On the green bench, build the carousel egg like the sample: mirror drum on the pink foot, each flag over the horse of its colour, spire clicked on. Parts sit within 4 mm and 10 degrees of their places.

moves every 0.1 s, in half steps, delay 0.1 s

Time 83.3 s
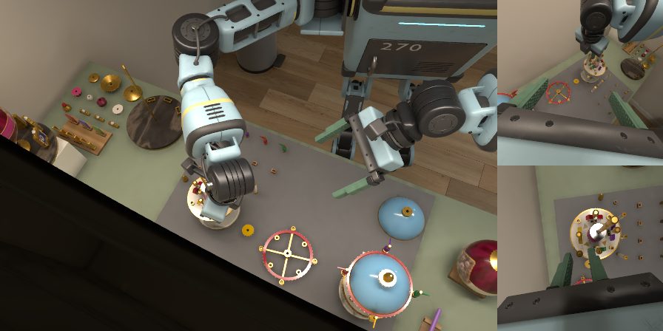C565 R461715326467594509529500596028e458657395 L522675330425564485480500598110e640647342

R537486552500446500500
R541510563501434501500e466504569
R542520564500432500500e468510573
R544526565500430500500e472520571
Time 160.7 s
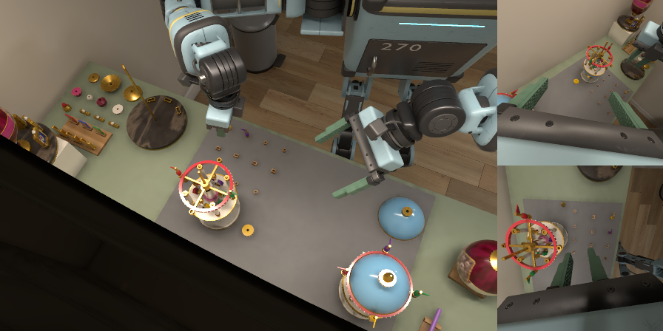C565 R467703372486599501517501599028e445667445 L522675330425564485480500598110e640647342

R492604576499502489500
R492608570499502489500e520522592
R490610566499502489500e523518582
R491606561498502490500e524510572
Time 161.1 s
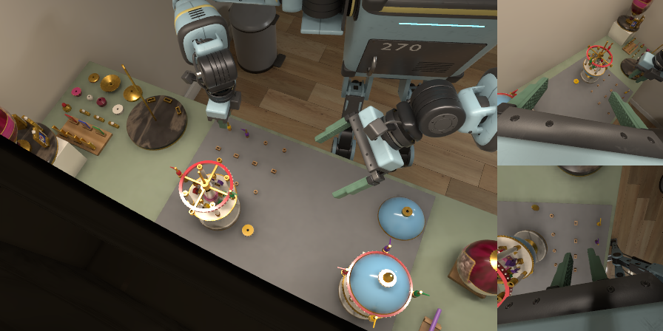C565 R465723387494600501518500598028e448670461 L522675330425564485480500598110e640647342

R493594556498502493500e522504557
R494578549498502496500
R494558537
R496542526
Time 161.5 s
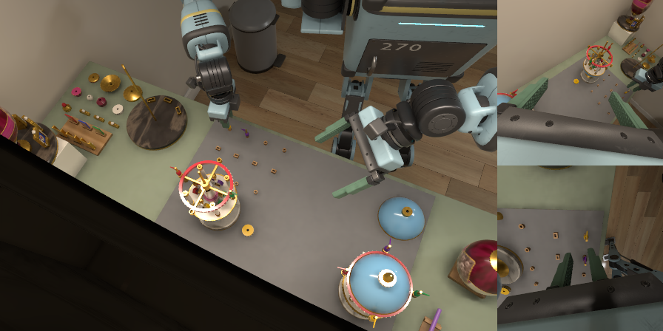C565 R463745400500600500519500598028e453671475 L522675330425564485480500598110e640647342

R497522513
hold
R500500500
hold
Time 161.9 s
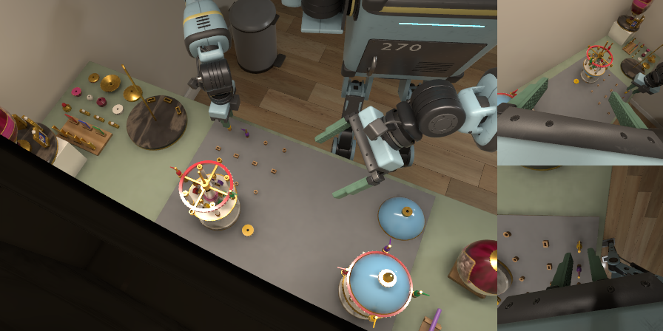C565 R463749403500600500519500598028e453671476 L522675330425564485480500598110e640647342

R500502500
R497514500
R493526499
R493534499501502499500
R499536499
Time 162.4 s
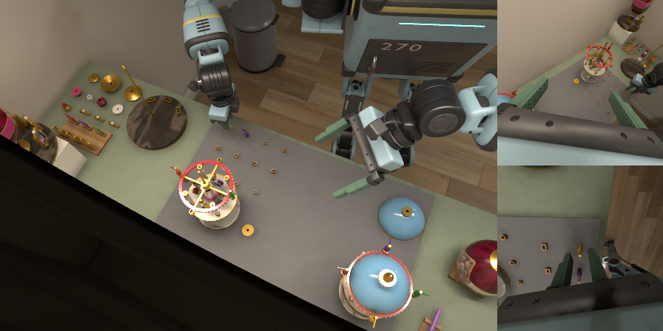C565 R462753403500600500520500598028e453671475 L522675330425564485480500598110e640647342

R500532500
R500524500
R500514500
hold
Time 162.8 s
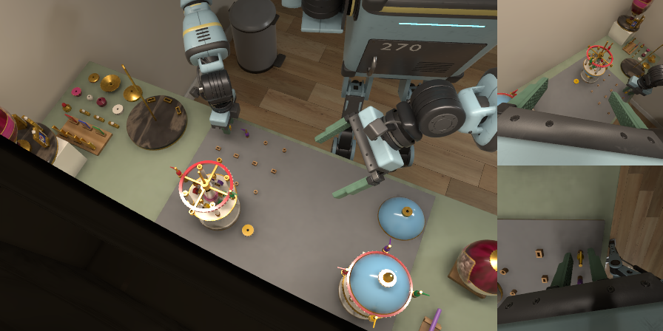C565 R462760403500600500520500598028e451671471 L522675330425564485480500598110e640647342

hold
hold
R500498500500500500480
Re502506504
hold
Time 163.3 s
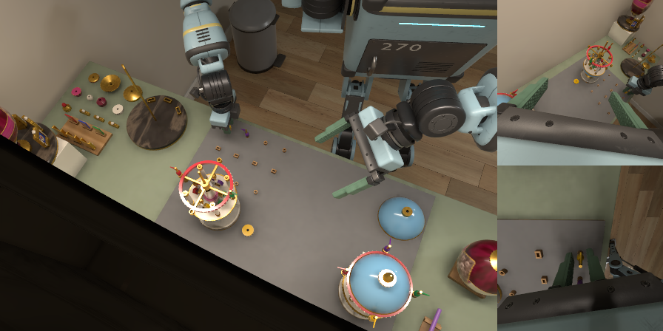C565 R462760403500600500520500598017e451671471 L522675330425564485480500598110e640647342

hold
hold
R500500500500500500497
R500490500500500500497
R500470500500500500497
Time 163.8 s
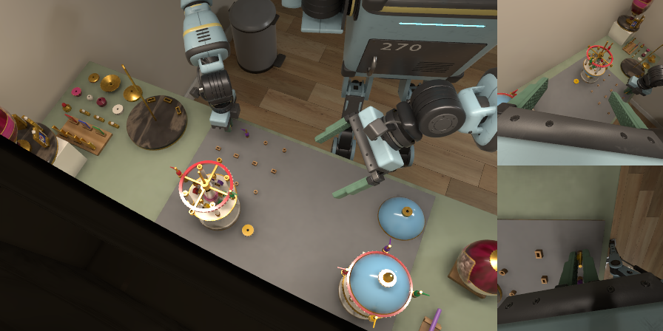C565 R462759403500600500520500598011e451671472 L522675330425564485480500598110e640647342

R499448489500498500497
R497430470500494500497
R491420450500484500497e490504475
R489412431500472500497e482504454
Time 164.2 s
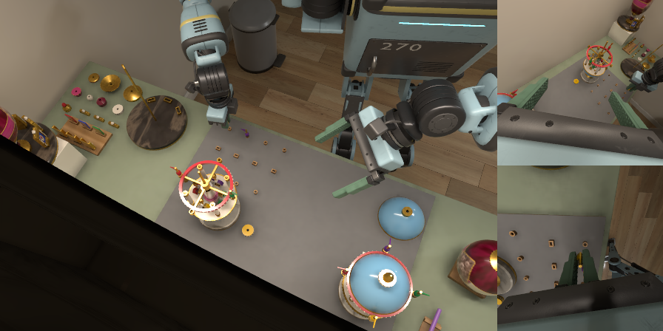C565 R461745397500600500514500599011e451671471 L522675330425564485480500598110e640647342

R487408419500464500497e476502436
R486408416500458500497
R485412415500454500497
R486412413500452500497
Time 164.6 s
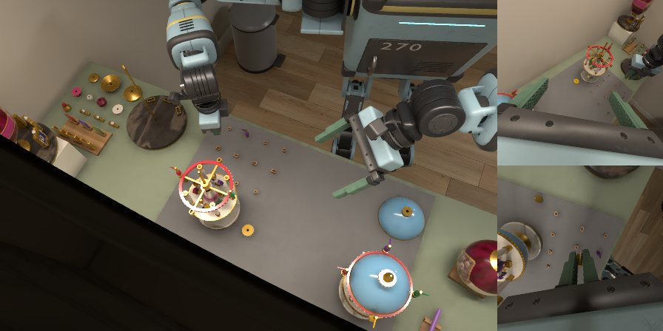C565 R458727381500600500488500599011e447671460 L522675330425564485480500598110e640647342

R486412413500452500497
R486412413500452500497
R486412413500452500497
R486412413500454500497
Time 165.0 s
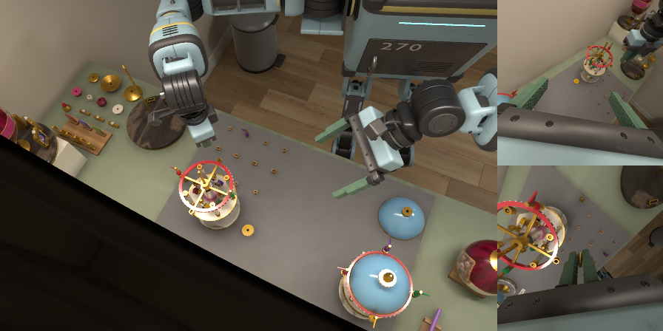C565 R455708362500600500454500589011e445666441 L522675330425564485480500598110e640647342

R485412415500454500497
R485412415499452501497
R485416412499452501500e530452406
R484420406499452501500
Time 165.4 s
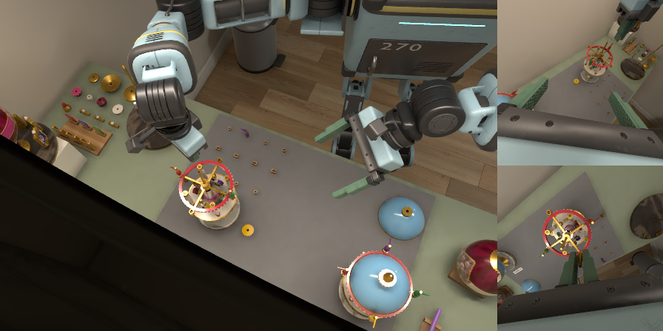C565 R452689343500600500426500567011e448659419 L522675330425564485480500598110e640647342

R484446406499454501500
R484492409499454501500
R486546429499454501500
R489590464499458501500
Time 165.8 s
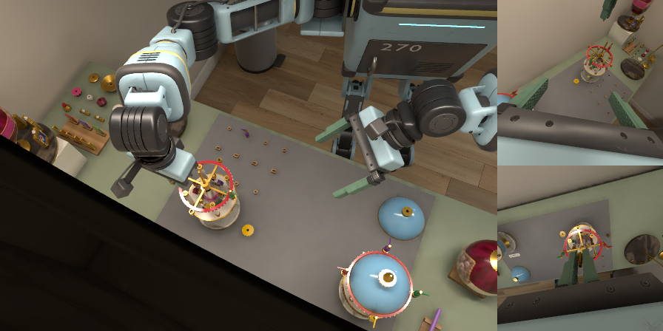C565 R449681323501600500407500537011e458651398 L522675330425564485480500598110e640647342

R494608492499468501500
R496598502497480500500e481538521
R499576501499488499497e489524512
R500558500500494500497
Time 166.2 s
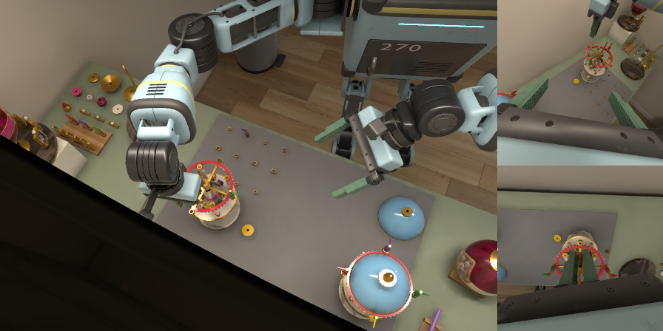C565 R448704321500600500401500516011e456660397 L522675331425564485480500598110e640647342

R500540500500500500497
R500516500500502500497
R500500500500500500497
R500498500500500500497
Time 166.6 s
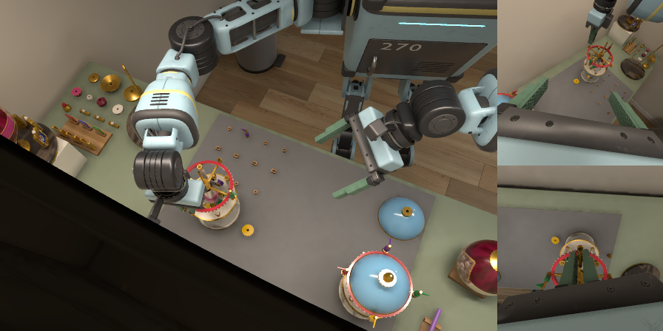C565 R448709321500600500401500516011e456662398 L522675330425564485480500598110e640647342

R500500500
R500500500500500500497
R500500500500500500497
R500500500500500500497
R500500500500500500497
R500500500500500500497
R500502500501500501497
R499504499503502500497
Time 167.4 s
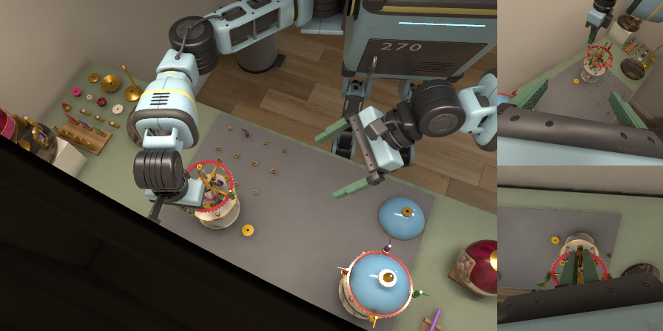C565 R448709321500600500401500515011e456662398 L522675330425564485480500598110e640647342

R500506497503502500497
R499508499503500500497
R500510500501500501497
R500510500500500500500
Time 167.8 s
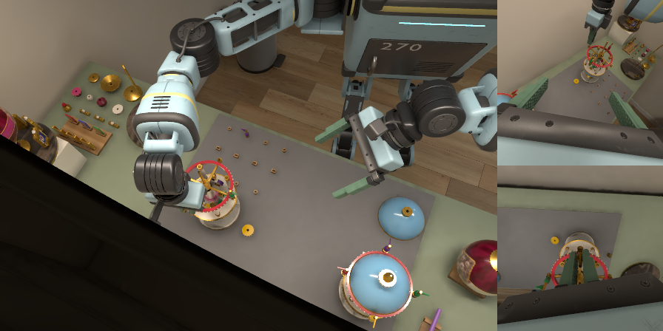C565 R448710321500600502401500516011e457662396 L522675330425564485480500598110e640647342

R500510500500500500497
R500510500
R500510500500500500497
R500510500500500500497
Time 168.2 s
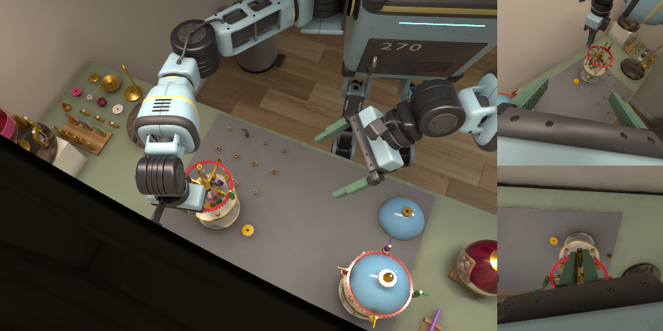C565 R448712321500600502401500516011e457663396 L522675330425564485480500598110e640647342

R500508500500500500497
R500504500500500500497
R500500500500500500497
R500500500500500500497
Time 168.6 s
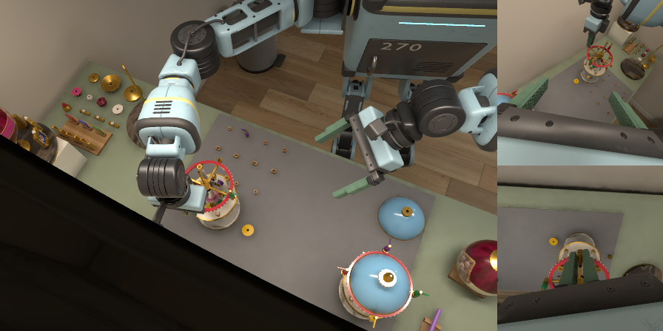C565 R448714321500600502401500516011e457664396 L522675330425564485480500598110e640647342

R500500500500500500497
R499500499500500500510
hold
hold
hold
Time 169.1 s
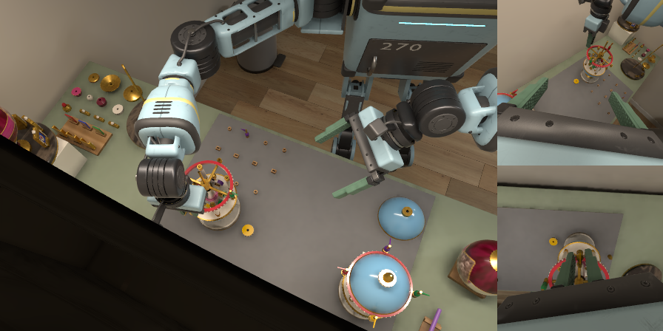C565 R448714321500600502401500516021e457664396 L522675330425564485480500598110e640647342

hold
hold
hold
hold
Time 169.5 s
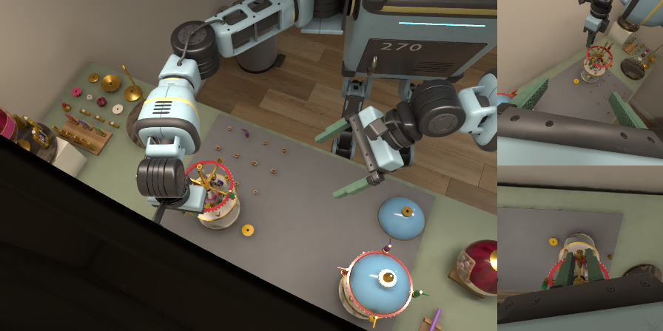C565 R448714321500600502401500516021e457664396 L522675330425564485480500598110e640647342

hold
hold
R501480501499500499507
R503456503
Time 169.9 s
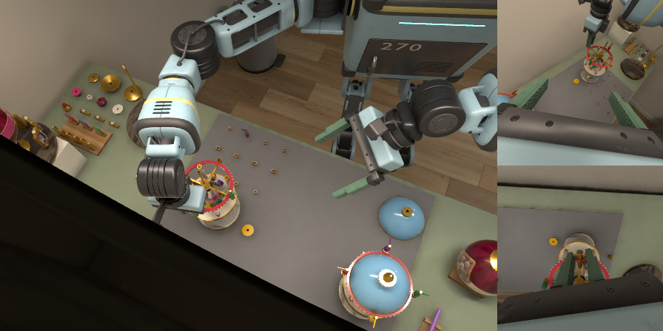C565 R448713321500600502401500516021e457664396 L522675330425564485480500598110e640647342

R506434511
R512422526500496500500
R526422555500488500500e477472544
R539430580500482500500e468478573
